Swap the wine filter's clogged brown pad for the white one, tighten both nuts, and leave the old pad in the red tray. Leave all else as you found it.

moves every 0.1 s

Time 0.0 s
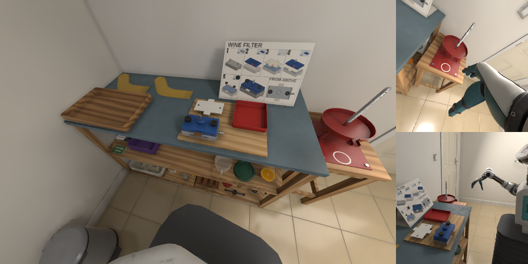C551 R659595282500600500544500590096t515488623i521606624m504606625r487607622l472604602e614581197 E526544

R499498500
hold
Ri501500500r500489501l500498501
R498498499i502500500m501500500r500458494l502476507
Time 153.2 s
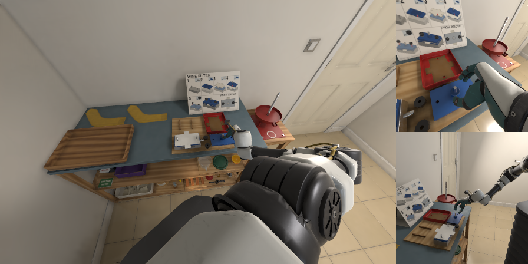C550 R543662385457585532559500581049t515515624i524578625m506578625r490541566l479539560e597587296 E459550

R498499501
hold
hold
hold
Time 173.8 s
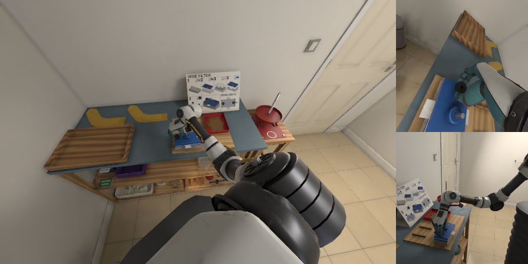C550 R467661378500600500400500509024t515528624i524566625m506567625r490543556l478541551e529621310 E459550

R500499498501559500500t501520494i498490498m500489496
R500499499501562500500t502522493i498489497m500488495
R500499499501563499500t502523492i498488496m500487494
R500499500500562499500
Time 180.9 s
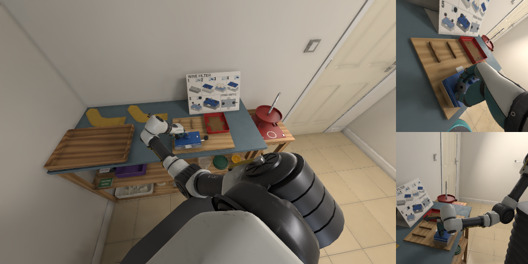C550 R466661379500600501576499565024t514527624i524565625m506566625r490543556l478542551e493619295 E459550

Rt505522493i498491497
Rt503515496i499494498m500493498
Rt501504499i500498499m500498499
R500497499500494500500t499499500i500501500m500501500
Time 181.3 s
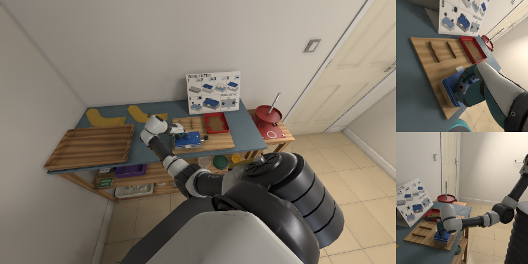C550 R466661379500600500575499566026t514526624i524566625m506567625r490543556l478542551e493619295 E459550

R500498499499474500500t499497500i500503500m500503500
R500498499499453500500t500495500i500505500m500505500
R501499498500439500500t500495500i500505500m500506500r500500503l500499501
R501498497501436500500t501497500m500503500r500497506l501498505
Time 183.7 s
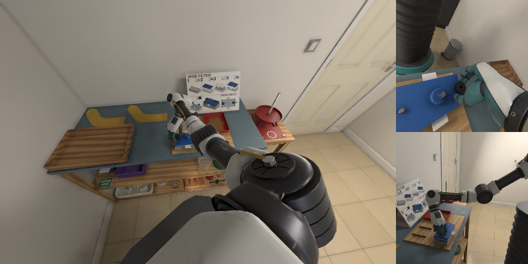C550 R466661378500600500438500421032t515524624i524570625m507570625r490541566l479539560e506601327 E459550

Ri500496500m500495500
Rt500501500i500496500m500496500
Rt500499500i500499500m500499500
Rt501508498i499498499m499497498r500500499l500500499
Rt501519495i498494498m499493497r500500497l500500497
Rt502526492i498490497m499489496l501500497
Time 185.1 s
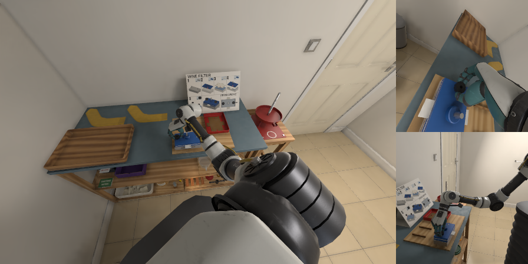C550 R466661378501600500401501513024t514527624i524566625m506566625r490541558l479540552e527620311 E459550

R499498498501562501500
R499498499501562500500r499501499l500501499
R499498499501561500500
R499498499500561499500
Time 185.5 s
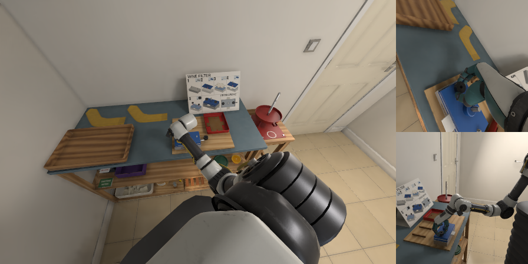C550 R466661379499600500440500580024t514527624i524566625m506566625r490542557l478541551e523629295 E459550

R499498499500562499500t504524492r500501499
R499498499500564499500
R499498499501564498500
R499498499500564498500
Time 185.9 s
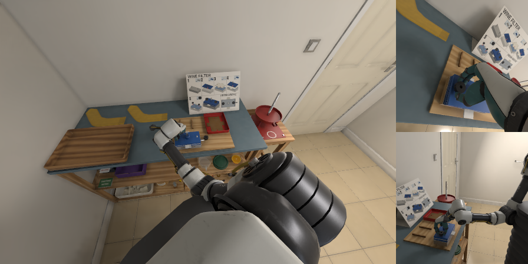C550 R467661379499600500518500598024t515527624i524567625m506566625r490543556l478541551e507628287 E459550

R499498500500564498500
R499498500500561499500
R499497499500542498500
hold
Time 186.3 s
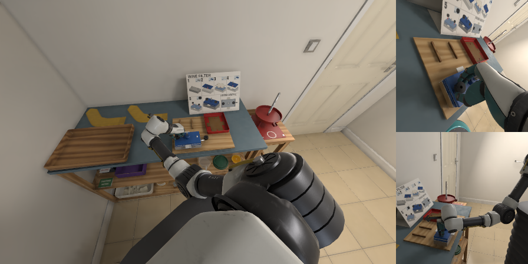C550 R467661379500600501575500566024t514527624i524566625m506566625r490543556l478541551e494620295 E459550

hold
R500497499
hold
Rt502512497i499495499m500495498
Rt499500500i500499500m500499500
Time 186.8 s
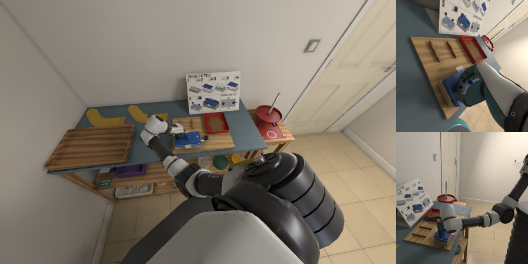C550 R466661379500600500575500566025t514527624i524567625m506566625r490543556l478541551e493619295 E459550

R500498499500487500500t500498500i500502500m500502500
R500498499500465500500t500496500i500504500m500504500
R500499498500446500500t501495500i500506500m500506500r500499502l500499501
R501498498500438500500i500504500m500505500r500497503l501497503
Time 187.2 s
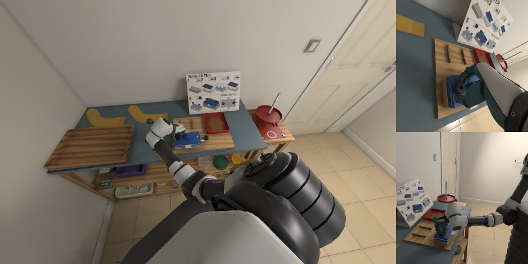C550 R467661379500600500537500593036t514521624i524572625m506572625r490542557l478541552e499624290 E459550

R500498498500437500500t501498500r500498506l501498505
R500498499500436500500r500499504
R500499499500437501500l500500502
R500499499500438501500r500500502l500500502
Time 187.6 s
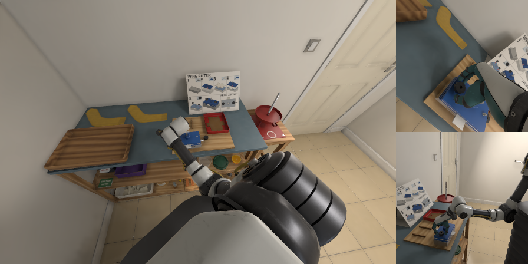C550 R466661379501600500457501590038t515520624i524573625m506573625r490540562l479539556e515629290 E459550

R499499499500438501500r500500502
R499498498500438501500r500500502
R499498498499439501500r500500502l500500502
R500498498499438500500r500500502
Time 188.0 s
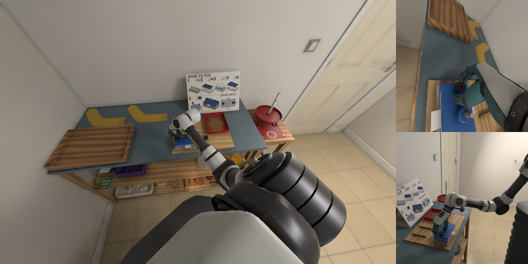C550 R466661379501600501405501532038t515520624i524573625m506573625r490540565l478539558e527625303 E459550

R499498499499437500500r500500502
R499498499499438501500
R499497499498440501500
R500497499498446501500
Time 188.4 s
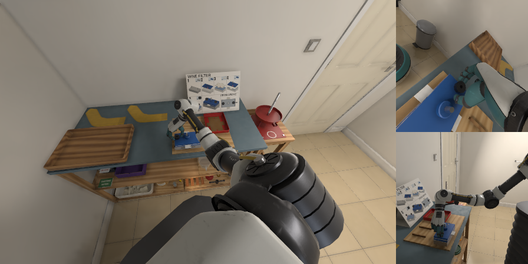C550 R466661379501600501411501455038t515520624i524573625m506573625r490540566l478539559e520614318 E459550

R499497498499452500500
R500497497499461500500
R500497497500476500500
hold
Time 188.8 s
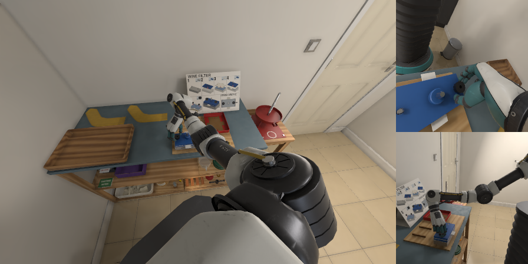C550 R466661379500600500438500421038t515520624i524573625m506573625r490540566l478539559e507601327 E459550

R501498497
hold
hold
hold
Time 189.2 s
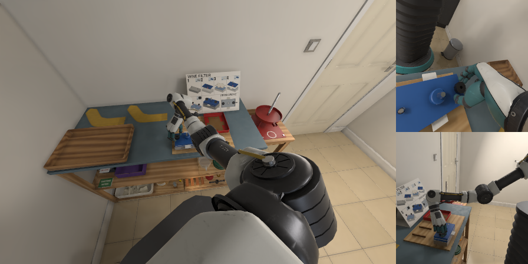C550 R466661378500600500438500421038t515520624i524573625m506573625r490540566l478539559e506601327 E459550

hold
Rt500505500i500496500m500495500
hold
Rt500505500i500496500m500495500
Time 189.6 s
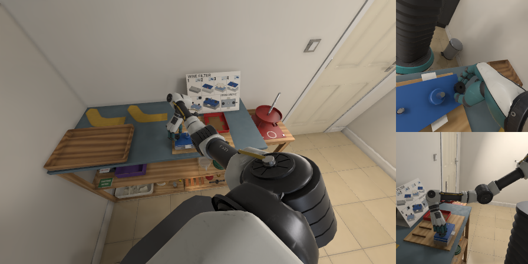C550 R466661378500600500438500421030t515524624i524569625m506569625r490540566l478539559e506601327 E459550

Rt500504500i500496500m500495500
Rt500499500i500496500
Rt500507499i500498500m500497499r500500499
Rt501517495i499494498m500494497r500500497l501501498
Rt503526491i498490496m500490495
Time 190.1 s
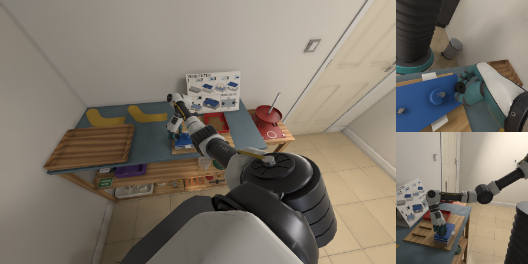C550 R466661378500600500438500421025t515527624i524567625m506566625r490540564l479539558e506601327 E459550

R500498499500506500500t503524492r500500497l501501497
R499498499500521500500t503524492i499488497m499488496r500500497
R499498498500534500500r500500497l500500498
R500498498500544500500r500500497l500500498
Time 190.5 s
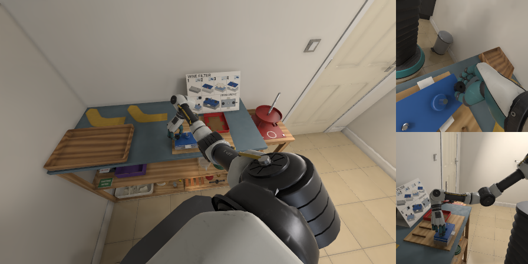C550 R466661379501600500422501437023t516528624i524566625m506565625r490540561l479540555e512607324 E459550

R500498498500552500500t502524492l500500498
R500498498500559500500t502523492i498489497m500489496r500501497l500501498
R499498498500562501500
R499499498501563501500t502521493i498490497m500490496r500501498l500501498
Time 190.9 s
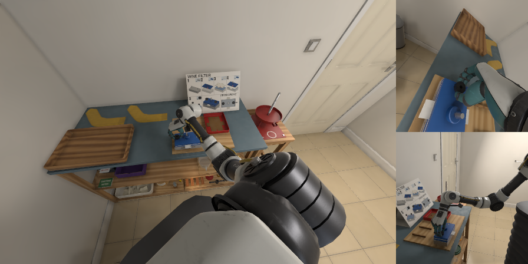C550 R466661379501600499401501515023t515527624i524566625m506565625r490541558l478541553e527620311 E459550

R499498498501562500500r500501498
R499498499501561500500t502521494
R499499499500561500500r499501499
R499499499501561499500
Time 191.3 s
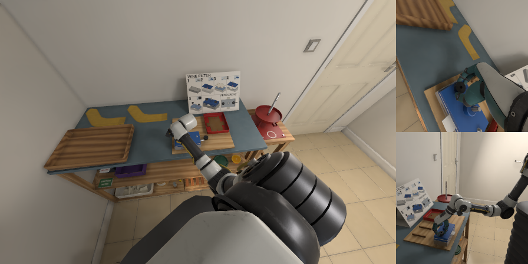C550 R466661379499600499442500581024t514527624i524566625m506565625r490542556l478541551e523629295 E459550

R499499499500562499500
R499499499500563499500t503520494i498491498m500491497r500501500
R499499499500564499500
R499499499500564498500t503519494
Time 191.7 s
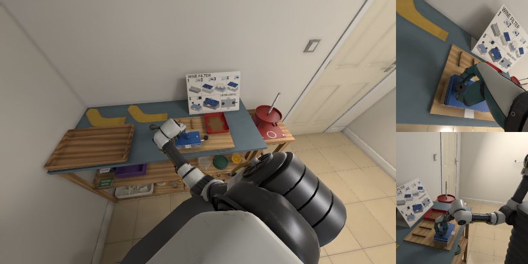C550 R466661379498600500520501598024t515527624i523566625m506566625r490543556l478541551e507628288 E459550

R499499499500564498500m500492497
R499498499500558498500t503518495i499492498
R499498499500539498500
hold
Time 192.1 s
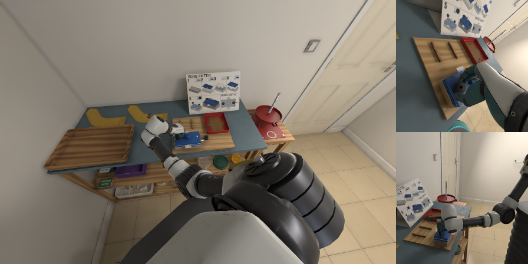C550 R467661379500600501575500567024t514527624i524566625m506566625r490543556l478541551e494620295 E459550

R500498499499504499500
hold
hold
Rt501509498i499496499m500496499
R499498499500499500500t499500500i500501500m500501500
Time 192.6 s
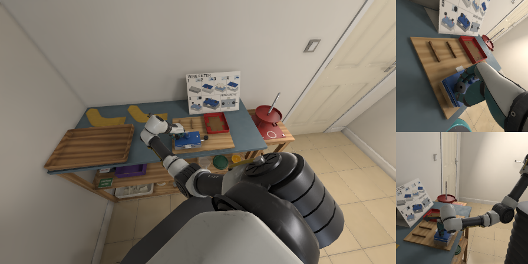C550 R466661379500600500576500566024t515527624i524566625m506566625r490543556l478541551e492619296 E459550

R499498499500485500500t500498500i500503500m500502500
R499499499500463500500t500496500i500504500m500504500
R500499499500445500500t501495500i500505500m500506500r500499502l500499501
R501498498500437500500r500497503l501497503
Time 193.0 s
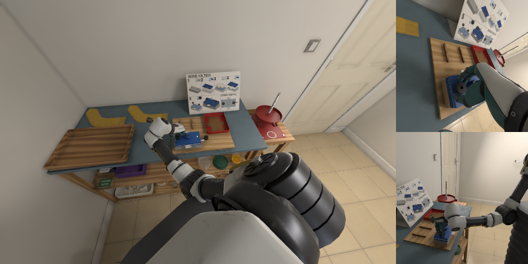C550 R466661379500600499545501589033t514523624i524571625m506571625r490542557l478541552e499624290 E459550

R501498498500436500500r500498506l501498505
R501498499501436500500r500499504
R500499499501437501500m500499500r500500503
R499498499500438501500m500499500r500500502l500500502
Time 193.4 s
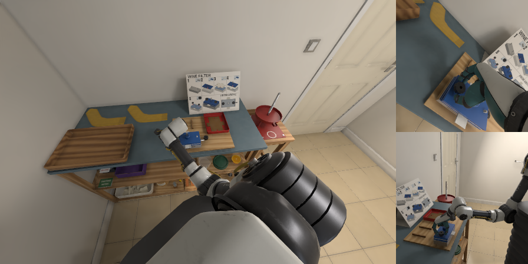C550 R466661379501600500465500594038t515520624i524573625m506573626r490540562l479539556e515629290 E459550

R499498498500438500500r500500502
R499498499499439500500r500500502l500500502
R499498499499438501500r500500502
R500498499499438501500r500500502l501500502
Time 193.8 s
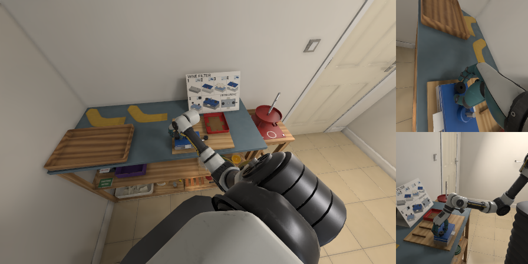C550 R466661379502600500408501540038t515520624i524573625m506573625r490540565l478539559e527625303 E459550

R500498499499437501500
R500497499499437501500
R499497499499441501500
R499497498499448500500
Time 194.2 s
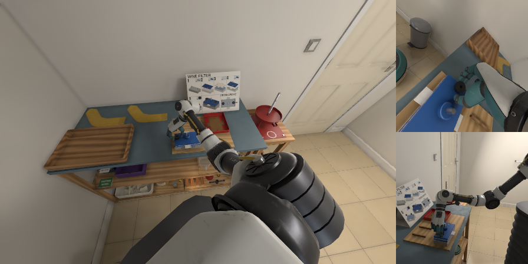C550 R466661379500600501408501462038t515520624i524573625m506573625r490540566l479539560e520614319 E459550

R499497498499453500500
R500496498499462500500
R500496497499478500500
hold
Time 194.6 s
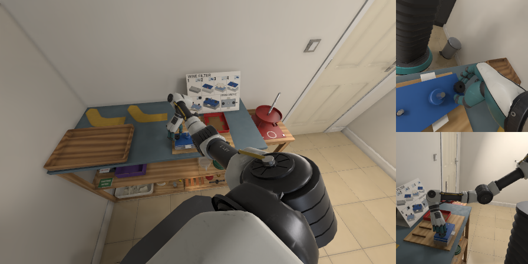C550 R466661379500600500437500422038t515520624i524573625m506573625r490540566l479539560e506601327 E459550

hold
hold
Rt500504500i500497500m500496500
Rt500505500i500495500m500495500
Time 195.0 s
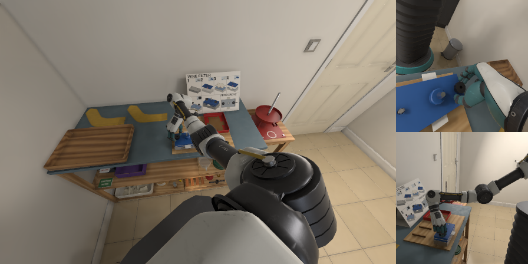C550 R466661379500600500438500422036t515521624i524572625m506572626r490540566l479539560e506601327 E459550

Rt500505500i500495500m500495500
Rt500504500i500495500m500496500
Rt500501500i500499500m500499500
Rt501510498i499496499m500496498r500500499l500500498
Rt502520494i499492497m500492496r500500497l500500497
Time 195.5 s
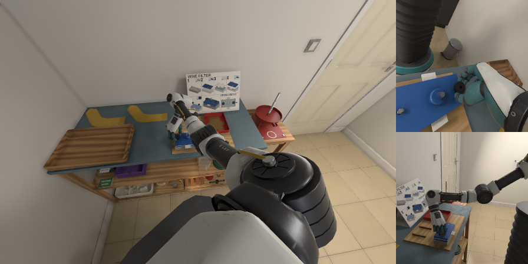C550 R466661379500600500438500422026t515526624i523567625m506566625r490540565l479539559e506601327 E459550

Rt502525491i499489496m500489495
R500498498t502524492i499489497r500500497l501500497
R500498498500512500500t502524492i498488497m500488496r500500497
R500498498500527500500r500500497l501501498
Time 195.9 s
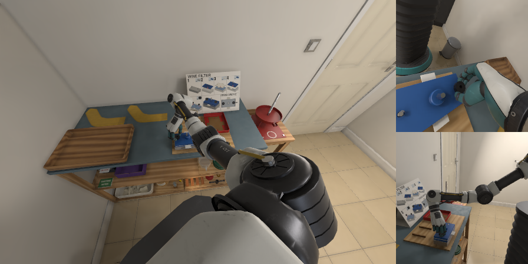C550 R466661378500600500431500428024t515527624i524566625m507565625r490540561l479539555e507602326 E459550

R501498498500539500500r500500497l500501498
R501498498500547500500m499489496l500500498
R500499498500554500500t503523493r500501497l500500498
R500499498501560500500
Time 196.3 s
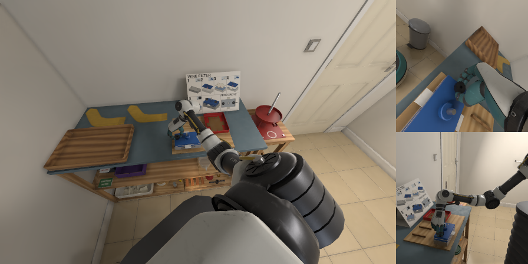C550 R466661378501600499402501482024t514527624i524566625m506565625r490540558l479540553e522615317 E459550

R499499498501563500500t503521493i499490497m500490496l500501498
R499499498501563500500t503520494r500501499
R499499498501562500500i499491497m500491496l500501499
R499499498501561500500t504519495i498492498m499491497r499501499l500501499
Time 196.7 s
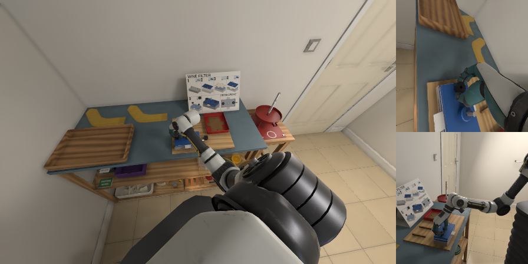C550 R466661378500600499420501559024t513527624i524566625m506566625r490541557l478541551e527626301 E459550

R499498499501561500500r499501499
R499499499501562499500t505520494i498491498r500501499l500501500
R499499499500562499500r500501499
R499499499500563499500t504519495
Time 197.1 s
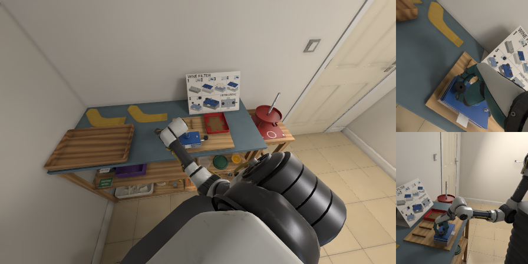C550 R466661379499600499487501599024t515527624i523566625m505566625r490543556l478542551e513629289 E459550

R499499499500564499500
R499499499500564498500
R499499499500564498500t503518494i499491497m500492497
R499498499500552498500t503517495i499492498
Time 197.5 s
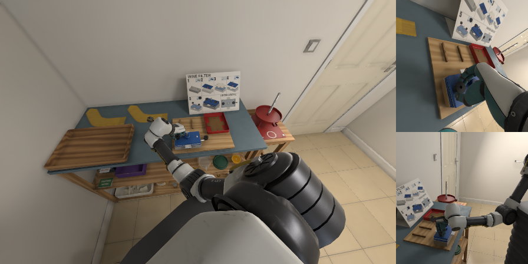C550 R467661379499600500564501577024t515527624i524566625m505565625r490543556l478542551e497623292 E459550

R499498499500529498500m500493498
R500498499500510498500t504519494i499491497m500492497
R500498499t504520494m500491497
hold
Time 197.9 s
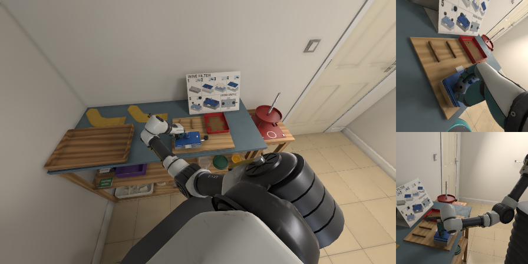C550 R467661379500600500576500565024t515527624i524566625m505565625r490543556l478542551e493619295 E459550

Rt503515496i499493499m500493498
Rt501505499i499498500m500498499
R499498499500495500500t500499500i500501500m500501500
R499499499500476500500t500497500i500503500m500503500
R500499499500455500500t500495500i500505500m500505500
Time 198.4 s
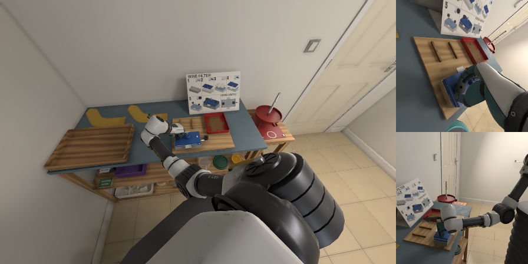C550 R466661379500600500568500573028t514525624i524568625m505568625r490543556l478542551e494620294 E459550

R501499498500441500500t501495500i500506500m500506500r500500503l501498502
R501498498500437500500t501497500i500503500m501504500r500499504l500499503
R500498499500437500500r500498507l501498506
R500498499500436501500r500499504l500499504
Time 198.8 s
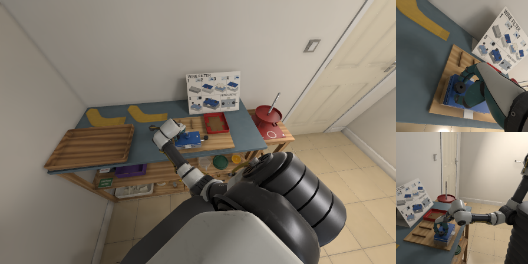C550 R466661379501600499497501600037t515520624i524573625m506573625r490541560l478540555e508628288 E459550

R499498499500437501500r500500503l500500502
R499498499500438501500r500500502l500500502
R499498499500439501500r500500502
R500498499499439501500t500501500r500500502
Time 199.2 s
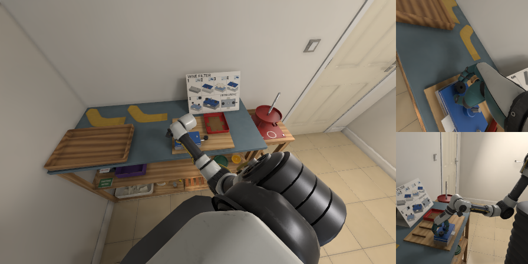C550 R466661379501600500425501566038t515520624i524572625m506573625r490541564l478539558e524628297 E459550

R500498499499438501500l501500501
R500498499499438501500r500499501
R499497499499438501500r500499501l500500501
R499497499499438500500
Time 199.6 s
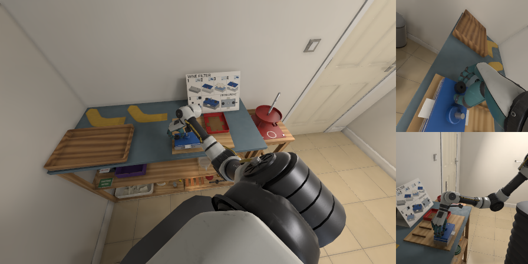C550 R466662379501600501400501502037t515521624i524572625m506573625r490540565l479539559e525619313 E459550

R499497499499444500500
R499497498499450500500
R500497497499456500500
R500497497499468500500
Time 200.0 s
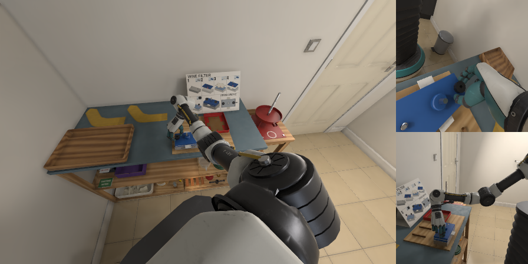C550 R466662379500600501423501436037t515521624i524572625m506573625r490540566l478539559e510605325 E459550

R501497497499483500500
hold
hold
hold
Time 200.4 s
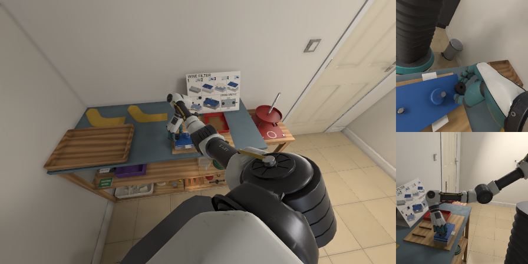C550 R466661378500600500439500421037t515521624i524572625m506573625r490540566l478539559e506601327 E459550

Rt500505500i500495500m500495500
hold
Ri500495500m500495500
Rt500501500i500496500m500496500
